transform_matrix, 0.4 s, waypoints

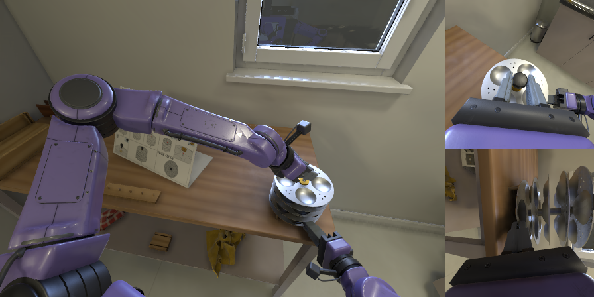R 492 -74 851, 72 61 -32, 24 21 95, 4. L 555 -13 1011, 54 -57 -63, -72 -69 0, 30. Base. Head 27 41. Camera 125 38 1413, 67 34 -66, 45 -89 0
right matrix: -0.645 0.244 0.724 0.492 0.764 0.206 0.611 -0.074 0.000 0.948 -0.319 0.851; gripper: 0.004
left matrix: 0.432 -0.725 0.536 0.555 -0.454 -0.689 -0.565 -0.013 0.779 0.001 -0.627 1.011; gripper: 0.030
base: 0.000 0.000 0.000
head: 0.469 0.722

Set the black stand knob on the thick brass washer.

right matrix: -0.646 0.248 0.722 0.492 0.764 0.211 0.610 -0.074 -0.001 0.945 -0.326 0.851; gripper: 0.000
left matrix: 0.432 -0.725 0.537 0.556 -0.454 -0.689 -0.565 -0.013 0.780 0.001 -0.626 0.998; gripper: 0.000
